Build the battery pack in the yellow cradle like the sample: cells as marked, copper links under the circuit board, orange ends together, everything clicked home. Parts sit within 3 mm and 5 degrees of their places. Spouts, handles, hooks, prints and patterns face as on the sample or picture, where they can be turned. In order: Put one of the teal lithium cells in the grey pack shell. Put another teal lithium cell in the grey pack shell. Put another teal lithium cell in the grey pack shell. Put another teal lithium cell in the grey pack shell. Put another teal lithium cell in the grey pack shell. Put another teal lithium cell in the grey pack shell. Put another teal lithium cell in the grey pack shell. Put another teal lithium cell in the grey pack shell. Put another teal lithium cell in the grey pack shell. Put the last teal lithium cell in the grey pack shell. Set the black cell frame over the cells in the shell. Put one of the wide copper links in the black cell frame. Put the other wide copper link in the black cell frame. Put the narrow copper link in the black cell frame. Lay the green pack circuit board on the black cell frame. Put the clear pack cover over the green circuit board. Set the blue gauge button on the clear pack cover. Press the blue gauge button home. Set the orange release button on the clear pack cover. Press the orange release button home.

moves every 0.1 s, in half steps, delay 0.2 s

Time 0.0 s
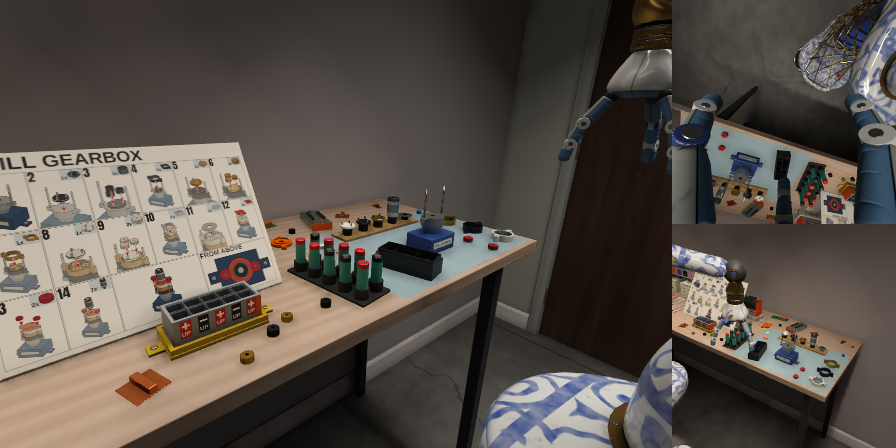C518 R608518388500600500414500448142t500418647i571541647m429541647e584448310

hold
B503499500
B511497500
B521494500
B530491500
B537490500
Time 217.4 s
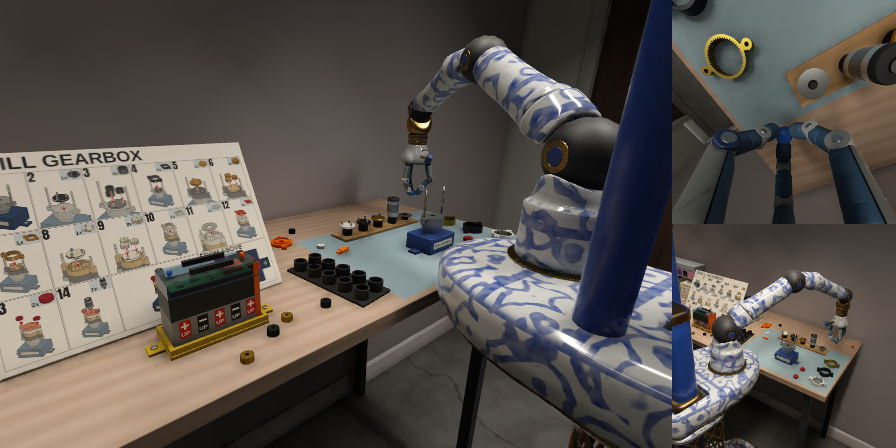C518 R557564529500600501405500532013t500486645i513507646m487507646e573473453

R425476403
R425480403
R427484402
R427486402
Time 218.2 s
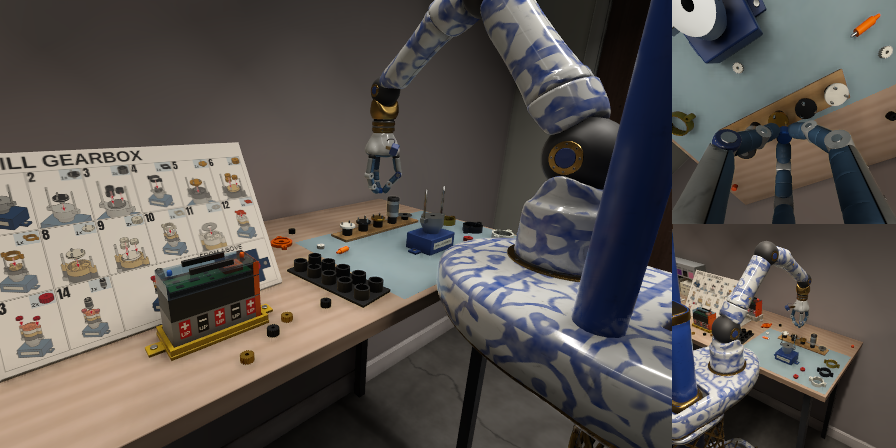C518 R524554487500600501405500532013t500486645i513507646m487507646e562449426

R431490401498498501500
R431490401
R430490399
R430488399
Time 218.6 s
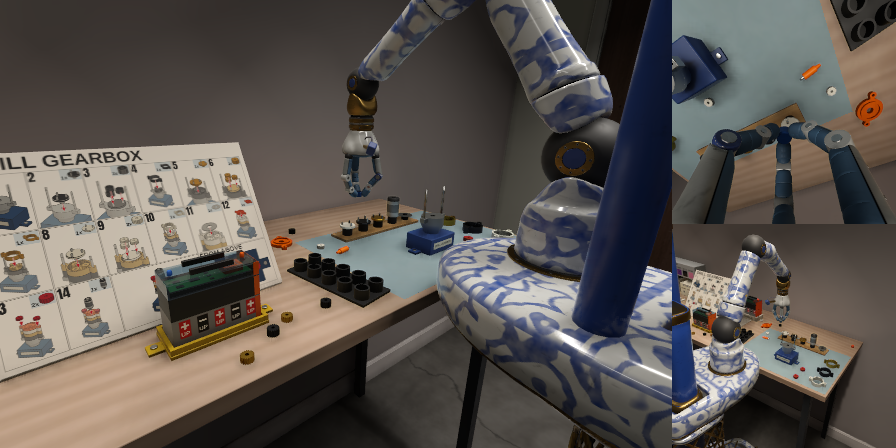C518 R508551465500600501405500531013t500486645i513507646m487507646e557445414

R432488398
R432490400
R432490398
R434488399
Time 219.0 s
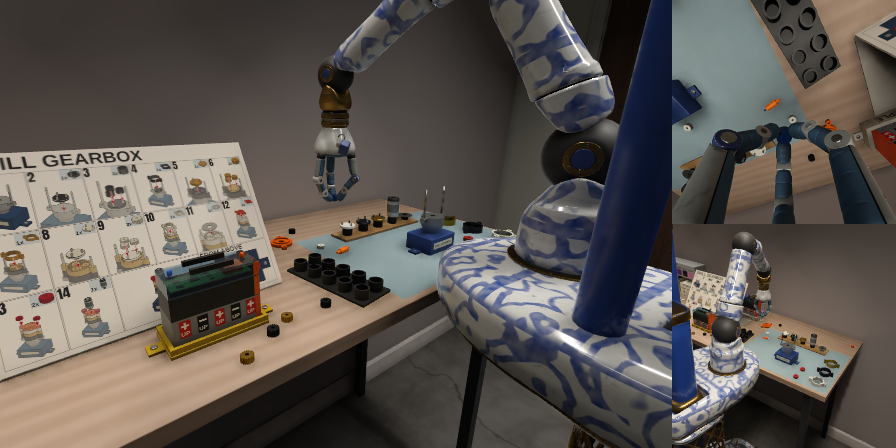C518 R493549443500600500405500531013t500486645i513507646m487507646e553444406

R434486397
R432486398
R432488398i489496495m511496495
R434488397
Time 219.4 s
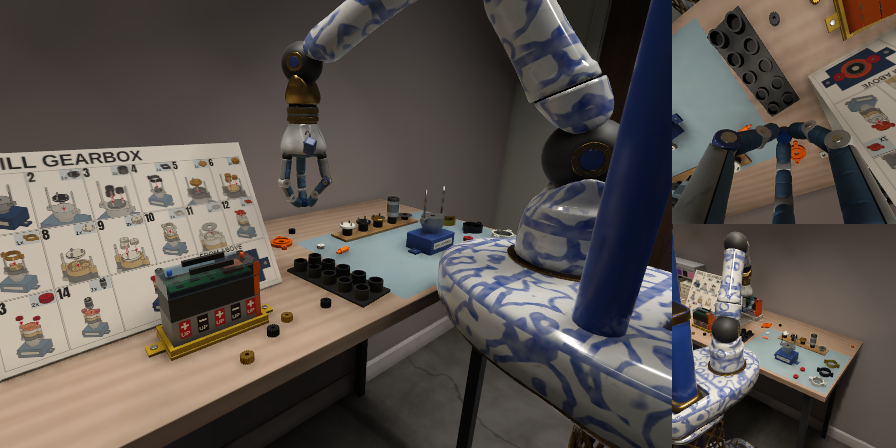C518 R478546420501600500405500531013t500486645i513507646m487507646e547445399

R434488399
R434490397
R433492395
R434496397
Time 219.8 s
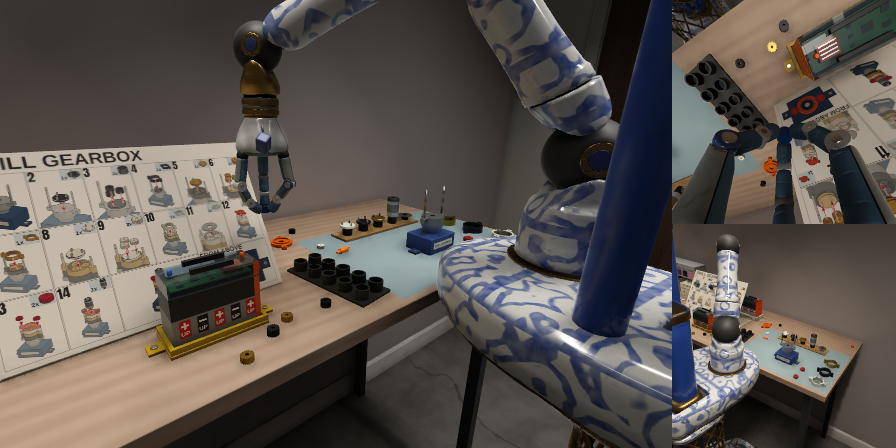C518 R463544398501600500405501531013t500486645i513508646m487507646e538449392

R436500398
R442506407
R446514418
R458524437
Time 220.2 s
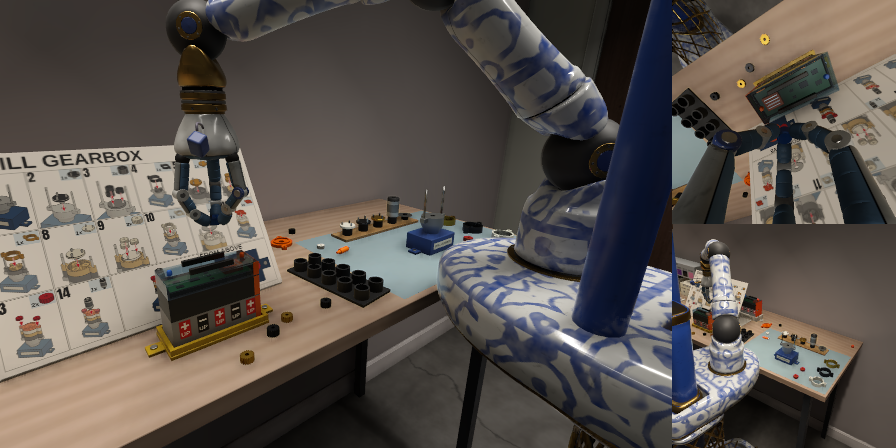C518 R448543375501600500405501531013t500486645i513508646m487508646e526459383

R472532457
R487528479
R495522493
R500512500
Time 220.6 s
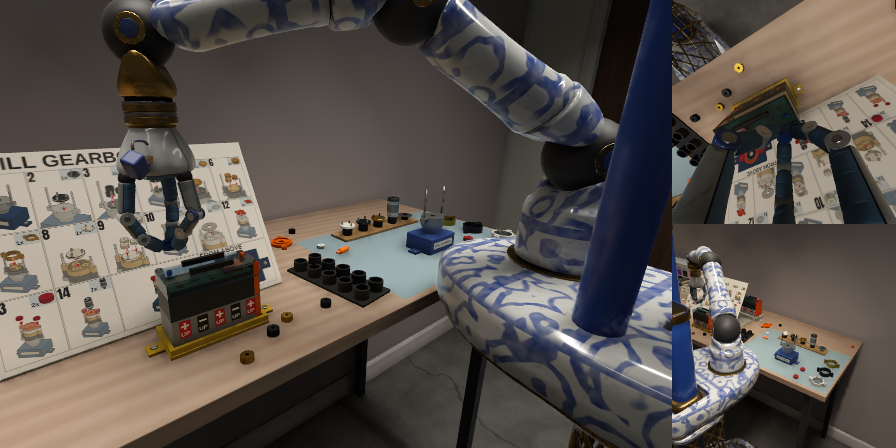C518 R439548361501600501405501531013t500486645i513508646m487508646e517471376

hold
hold
hold
R502504499498500501500
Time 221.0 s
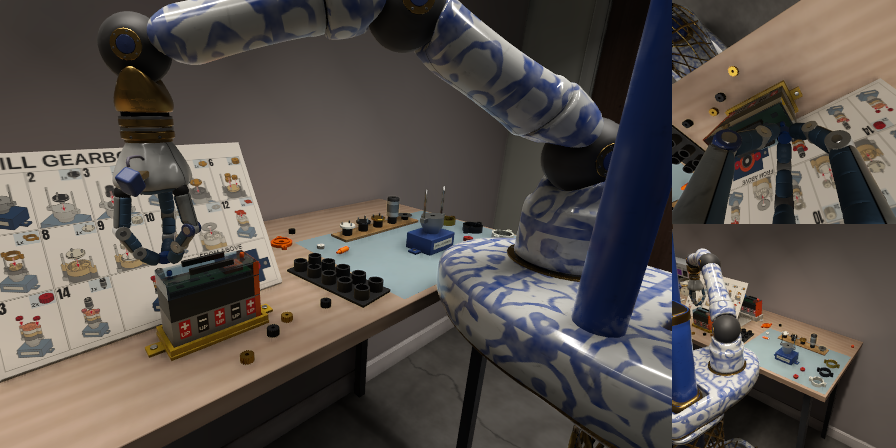C518 R438551360501600500405500531013t500486645i513508646m487508646e516472376

R505510496497500499500
R504514499
R502518499
R500516500
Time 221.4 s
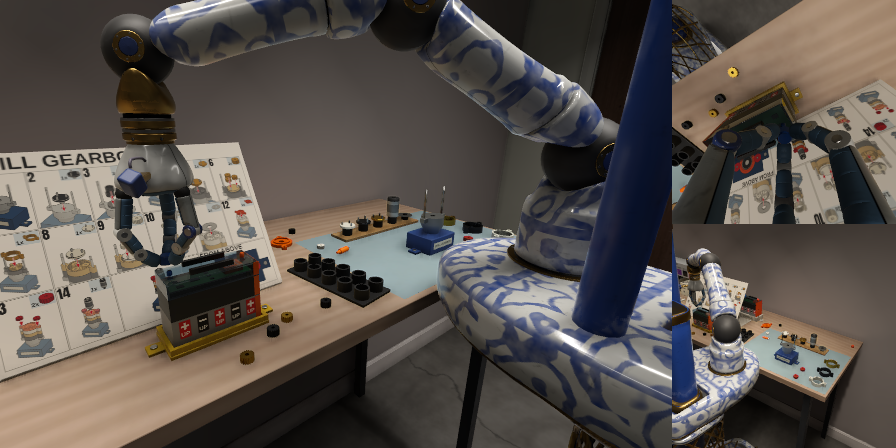C518 R438552360501600499405501531013t500486645i513508646m487508646e517472376

R500510500
R500504500
hold
hold
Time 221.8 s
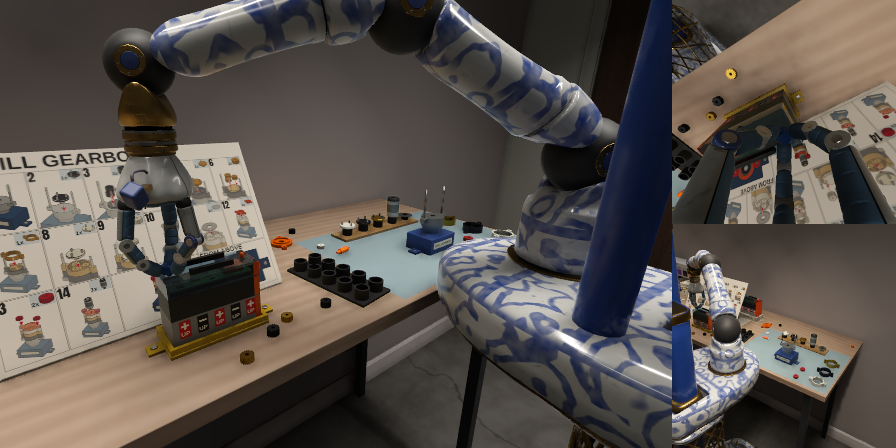C518 R439555360501600499405501531013t500486645i513508646m487508646e516472376

hold
Rt500504498i492495496m508496496
Rt500501500i497498499m503499499
Rt500499500i501500500m499500500
Rt500499500i501501500m499501500
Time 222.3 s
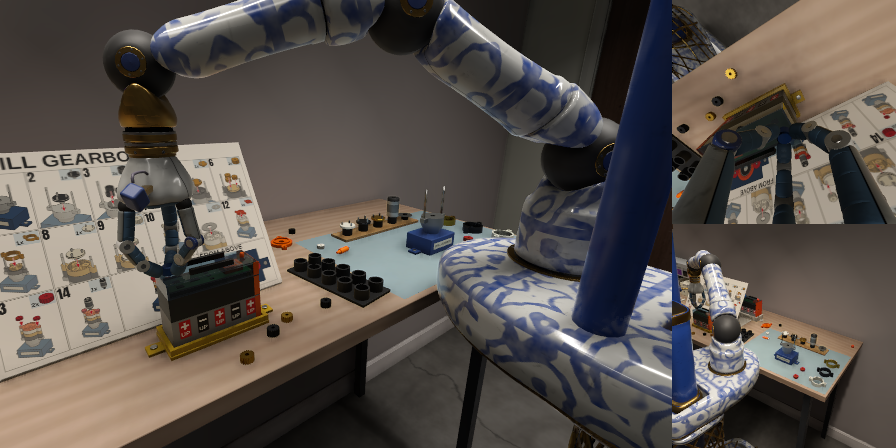C518 R439556360501600499405501531013t500486645i513508646m487507646e516473376

Rt500498500i502501500m499501500
Rt500498500i502502500m499501500
Rt500497500i503502500m498502500
hold
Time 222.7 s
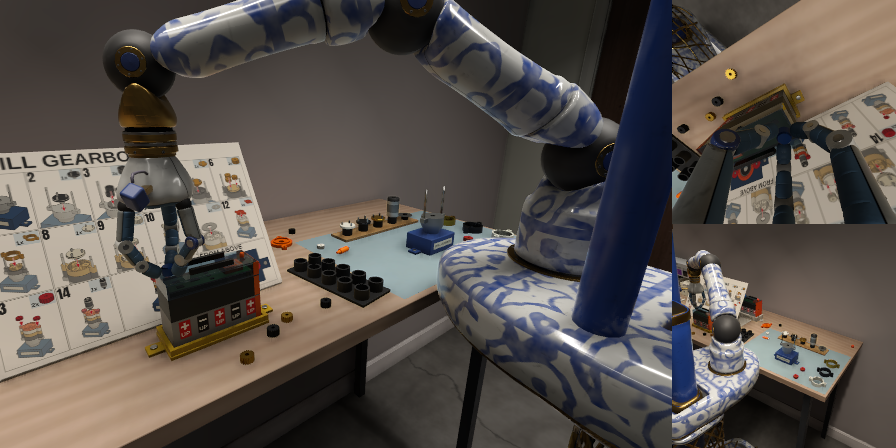C518 R439556360501600499405501531018t500484646i514509646m485509646e516473376

hold
Rt500498500i501500500m498501500
Ri501500500
Ri501500500
Rt500499500
Ri501500500
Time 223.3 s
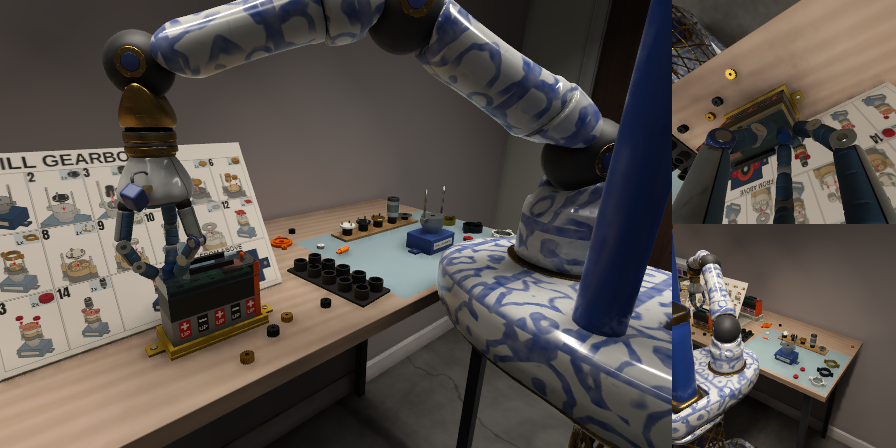C518 R439556360501600499405501531025t500480646i518510646m482511646e516473376

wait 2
R500492500
R500484500501500502500
R499482503
R499484503
R498490501
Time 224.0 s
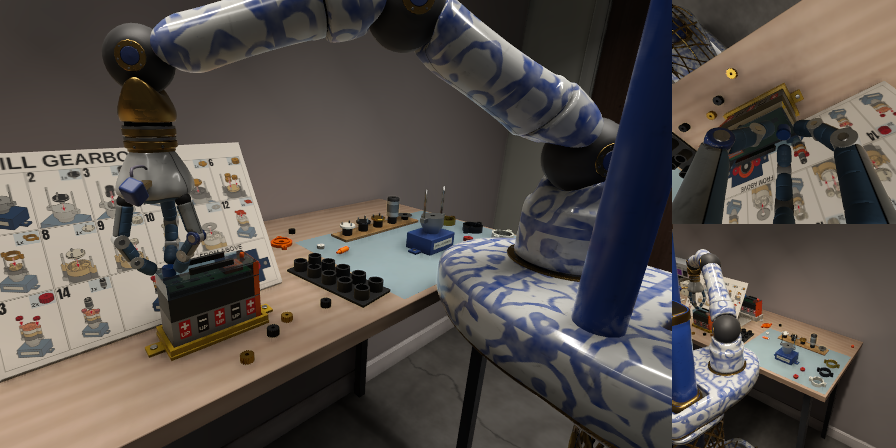C518 R438554360500600499405500531026t500479646i518510646m482511646e516472376

R500496500
hold
hold
Rt500501500i498499500m502499500
R502498499503500501500t500503500i496498500m504498500
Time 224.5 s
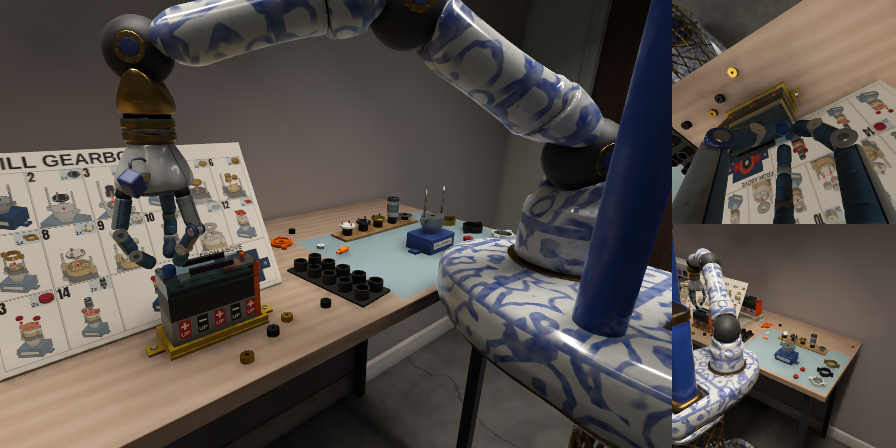C518 R438552360500600499405500531026t500479646i518510646m482511646e517471376

hold
R500500500500500500500t500503501i496498500m504497500
Rt500503501i496498500m504497500
Rt500504500i496498500m504497500
Rt500505500i496498500m504498500
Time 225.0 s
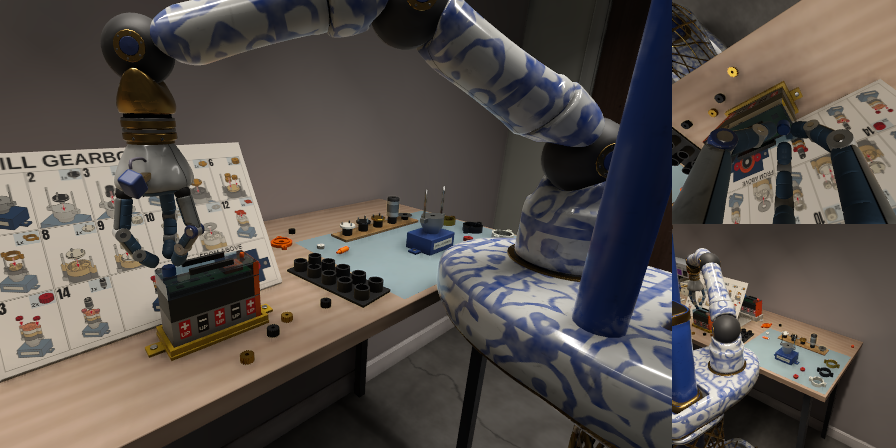C518 R438552360500600500405500531018t500482646i515509646m485509646e517471376

Rt500505500i496498500m504498500
R501504502t500505500i496498500m504498500
R500506500t500505500i496497500m504497500
R500508500t500505500i496497500m504497500
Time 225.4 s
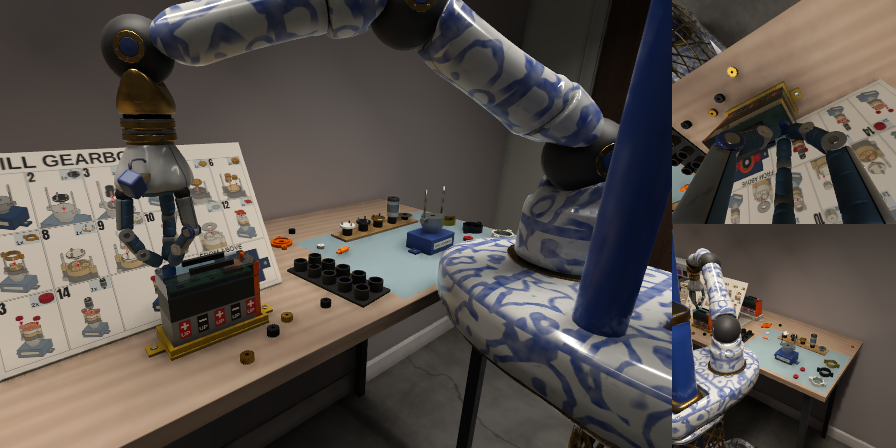C518 R438552360500600500405500531008t500488647i510506646m490506647e517471376

R500510500t500505500i496497500m504497500
R502514499t500504498i494497497m506497497
R500520500t500506496i491495494m509495494
R500524500t500506496i490494493m510494493
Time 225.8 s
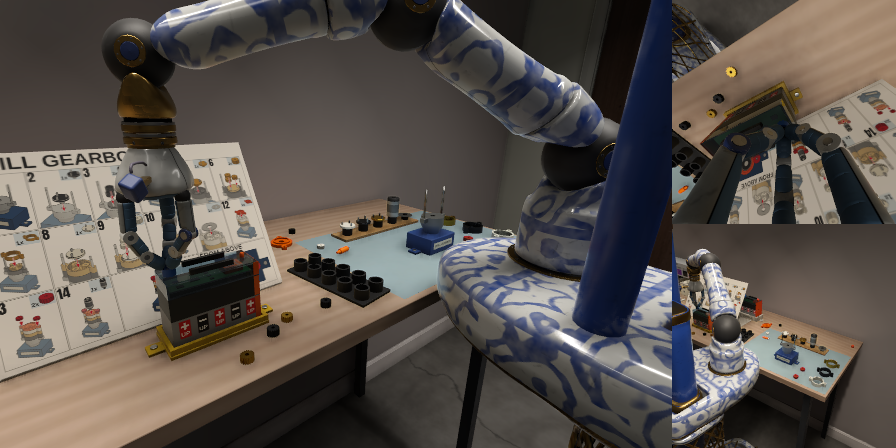C518 R438553360500600500405500531002t500492647i508505648m492505648e517471376

R500526500t500507496i489493493m511493493
R500528500t500508496i488492493m512493493
R500528500t500509496i487491492m514492492
Rt500510495i486491491m515491491
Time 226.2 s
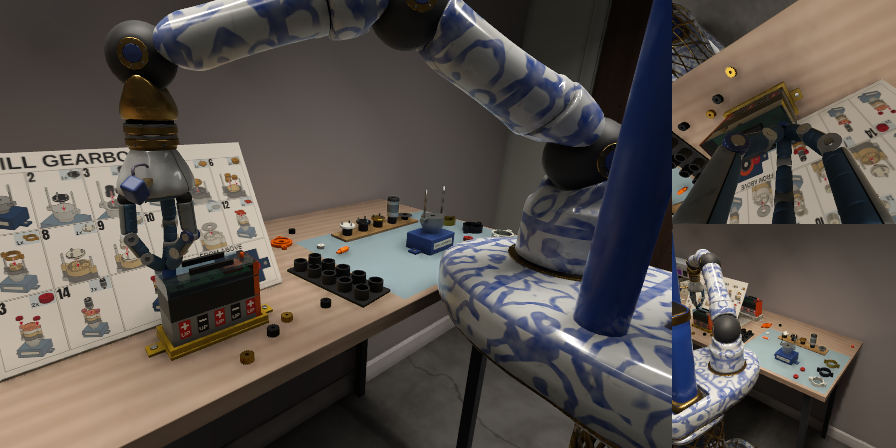C518 R438554360499600500405499531002t500492646i508506647m492505647e517471376

Ri485490490m516490490
Rt500511494i484490489m517490489
Rt500512494i483489488m518489488
R498530501t500513493i482488487m519488487
R497536499i481488486m520488486
R497544499t500514492i480487485m521487485
R498546501t500515492i479487485
Rt500516491i478486484m523486484
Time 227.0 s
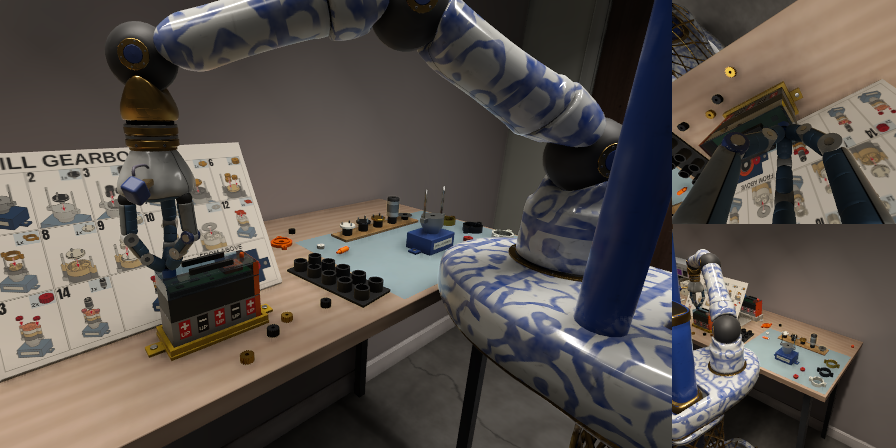C518 R438554360499600500405499531002t500492646i508506647m492505647e516472376

Rt500517491i477485483m524486483
Rt500518490i476485482m524485482
R497544499m525485482
R497534499t500513493i481488487m519488487
R498522501t500504498i492494495m508495495
R500500500t500498501i500499499m500499499
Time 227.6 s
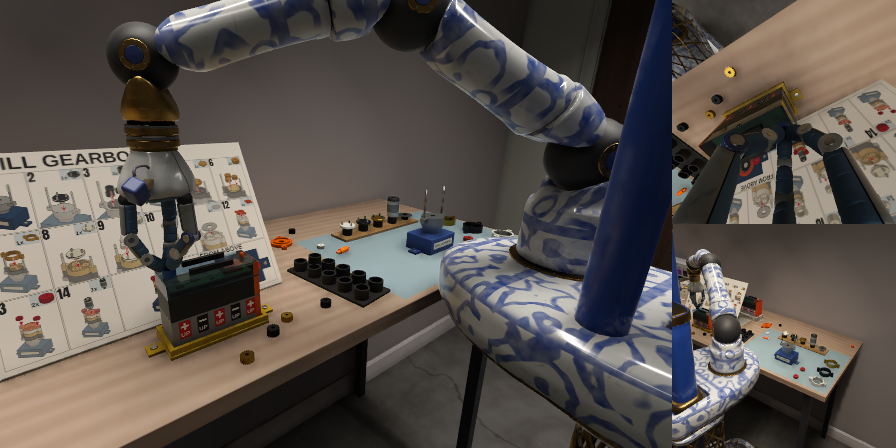C518 R438554360499600500405499531003t500492645i508506647m492506647e516472376

R501480502t500497501i501500499m499500499
R510464513500502500500t500496501
R520462529503506501500t500498501m498501501
R532470554503512501500
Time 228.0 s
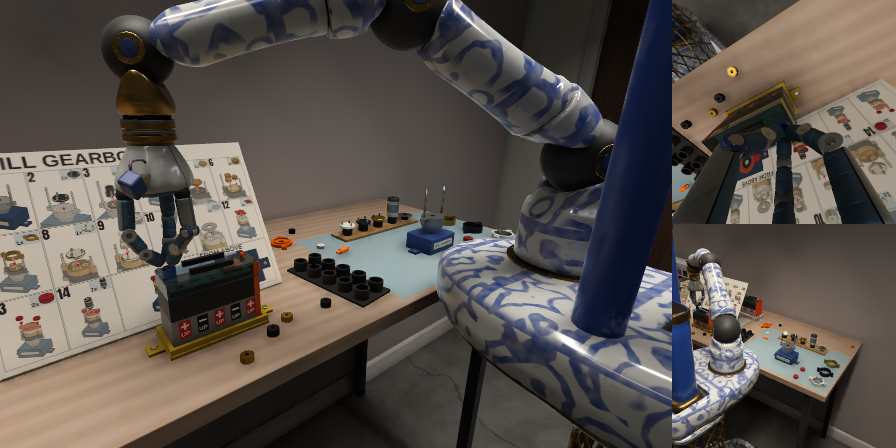C518 R438551361500600500405500531003t500490646i508505646m492505646e517471376

R545478577504516500500
R556482594506520500500
R563488604507524502500
R565494610507526502500
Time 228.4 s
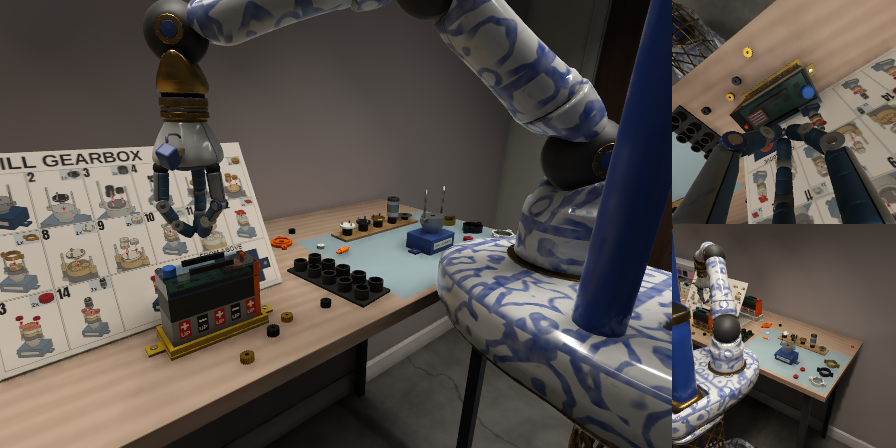C518 R447545374499600503408498540006t500489647i509506646m490506647e524461380

R565498610509528501500
R565500610509532501500e545466515
R564502608510534503500
R564502608510534505500
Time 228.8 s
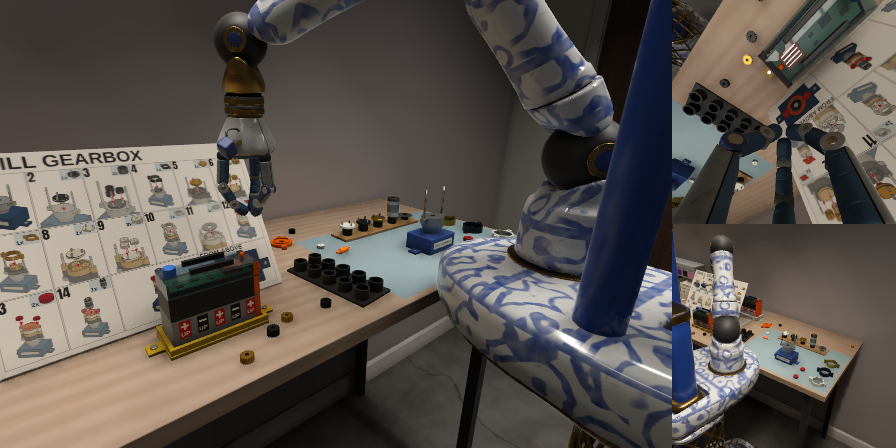C518 R461544398499600509419494558006t500489647i509506646m490506647e536450387

R565504610510534505500
R562506609510536505500
R560508609511538506500
R560510609512538508500
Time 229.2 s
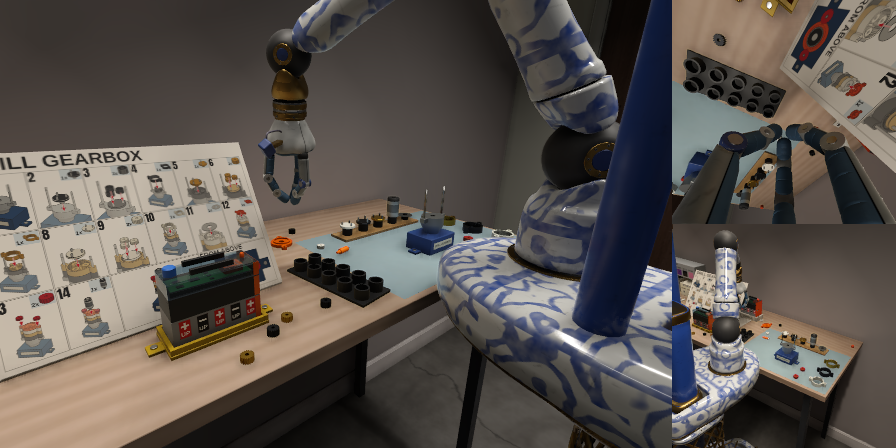C518 R476544422498599516437487576006t500489647i509506646m490506647e545444390

R560510609510538509500
R560512609510540509500
R559514610511540511500
R557516611511540513500
